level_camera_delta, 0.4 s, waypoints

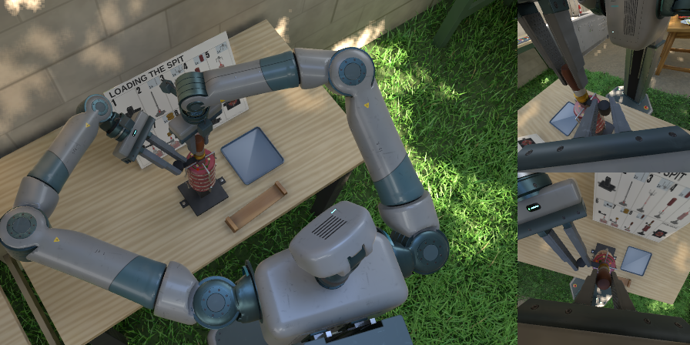R -79 1261 616, 0 100 0, 72 0 69, 31. L -131 1315 577, 77 57 -28, -35 0 -94, 27. Base. Camera 2338, 6 92 39, 100 -6 0

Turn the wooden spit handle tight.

R500500499499613500470 L499499501500500500473 B500501500
